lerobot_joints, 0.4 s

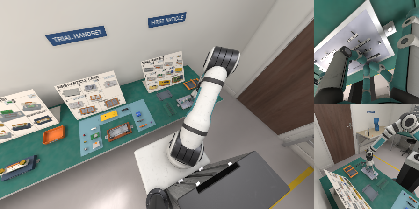R joints 50 44 101 1 38 127, 402 -398 18, -3 5 -100, -100 -5 3, 12, tips 0 -14 132, 111 -36 131, 9 11 133, -9 11 133, -112 -37 129. Torso joints 681. Base. Camera 7 154 817, 52 -24 -82, -41 -91 0
{"j1.pos": 49.5, "j2.pos": 43.5, "j3.pos": 101.0, "j4.pos": 0.8, "j5.pos": 38.5, "j6.pos": 126.8, "grip.pos": 8, "thumb_x.pos": 0.0, "thumb_y.pos": -13.7, "thumb_z.pos": 132.4, "index_x.pos": 111.4, "index_y.pos": -36.3, "index_z.pos": 130.5, "middle_x.pos": 8.8, "middle_y.pos": 11.3, "middle_z.pos": 132.9, "ring_x.pos": -8.8, "ring_y.pos": 11.2, "ring_z.pos": 133.1, "little_x.pos": -112.4, "little_y.pos": -36.6, "little_z.pos": 129.3, "t1.pos": 680.7, "forward.pos": 0.0, "left.pos": 0.0, "turn_left.pos": 0.0}

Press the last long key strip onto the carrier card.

{"j1.pos": 49.5, "j2.pos": 44.3, "j3.pos": 100.2, "j4.pos": -0.6, "j5.pos": 38.7, "j6.pos": 137.2, "grip.pos": 8, "thumb_x.pos": 0.0, "thumb_y.pos": -13.8, "thumb_z.pos": 132.3, "index_x.pos": 113.6, "index_y.pos": -37.1, "index_z.pos": 128.3, "middle_x.pos": 9.1, "middle_y.pos": 11.4, "middle_z.pos": 132.9, "ring_x.pos": -8.8, "ring_y.pos": 11.3, "ring_z.pos": 133.1, "little_x.pos": -112.1, "little_y.pos": -36.4, "little_z.pos": 129.6, "t1.pos": 680.7, "forward.pos": 0.0, "left.pos": 0.0, "turn_left.pos": 0.0}
